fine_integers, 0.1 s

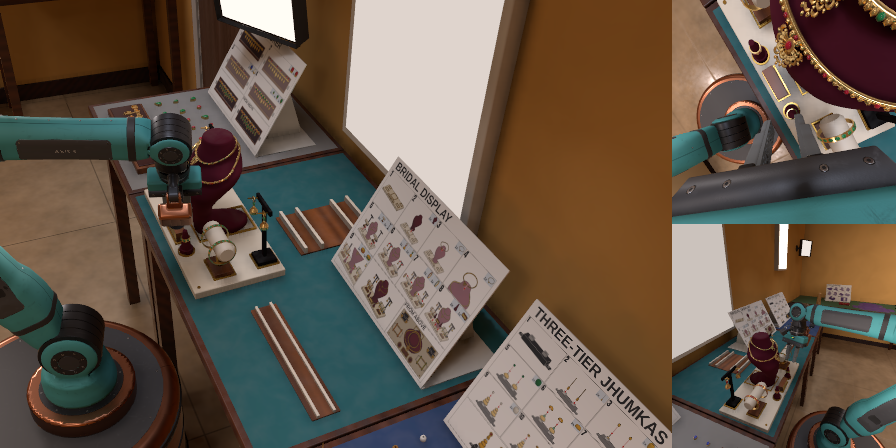R 324 76 144, -2 26 -97, 100 6 0, 30. Camera 473 -1267 1125, 12 79 -60, 99 -11 6
32429,7607,14403,-20137,-21391,-2665,2957

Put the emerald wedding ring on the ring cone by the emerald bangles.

30823,8687,20769,-21452,-20889,-2205,6957
